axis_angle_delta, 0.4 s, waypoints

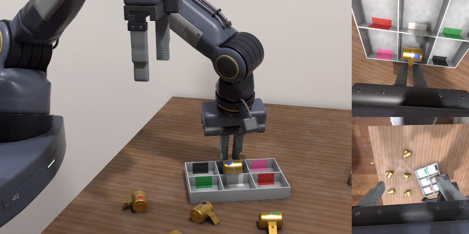R 441 -66 253, 0 0 -100, 0 100 0, 110. L 540 99 26, -9 28 -96, -95 -32 -1, 11. Camera 650 -790 451, -22 91 -36, 97 23 -2

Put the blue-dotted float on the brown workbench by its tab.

right position: 0.0 0.0 0.0; rotation: -0.27 -0.96 -0.01 0.1
left position: -0.1 0.4 3.8; rotation: -0.56 0.77 0.31 0.1; gripper: 0.9
